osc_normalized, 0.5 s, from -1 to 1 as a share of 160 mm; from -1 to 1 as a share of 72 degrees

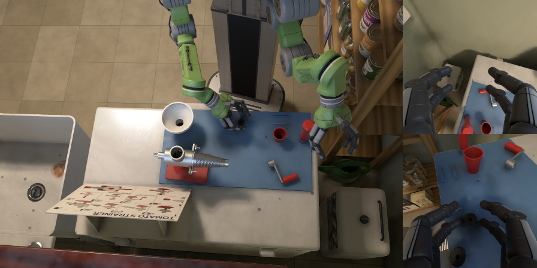R 323 104 44, 3 71 -71, 100 -5 0, 35, tips 18 -26 146, 18 25 146, -18 25 146, -18 -25 146. L 452 413 339, 56 32 -77, 50 -87 0, 62, tips 19 39 146, 18 -39 146, -18 -39 146, -18 39 146. Base. Camera 851 258 1424, -29 -20 -94, -31 95 -10

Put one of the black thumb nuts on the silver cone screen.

[0.002, 0.026, -0.022, 0.000, 0.000, 0.000, 0.35, 0.000, -0.038, 0.002, 0.000, 0.034, 0.000, 0.000, -0.029, 0.000, 0.000, 0.029, 0.000, 0.000, 0.000, 0.000, 0.000, 0.000, 0.000, 0.02, 0.000, 0.000, 0.000, 0.000, 0.000, 0.000, 0.000, 0.000, 0.000, 0.000, 0.000, 0.000, 0.000, 0.000, 0.000]
